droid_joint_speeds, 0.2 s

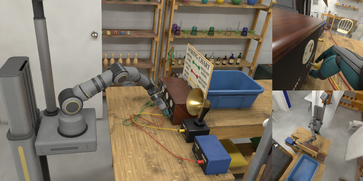R joints -13 58 25 73 104 -74 -9, 606 126 49, 55 -4 -83, -7 -100 0, 14, tips 12 21 105, 12 59 105, 5 36 60. Torso joints 521. Base. Camera 167 -993 847, 18 86 -48, 98 -17 6

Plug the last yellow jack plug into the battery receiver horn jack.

[0.05, -0.20, 0.01, 0.39, -0.05, 0.10, 0.15, 0.83, 0.000, 0.000, 0.000, 0.000, 0.000, 0.000, 0.000, -0.001, 0.005, 0.000, 0.000, 0.000, 0.00]
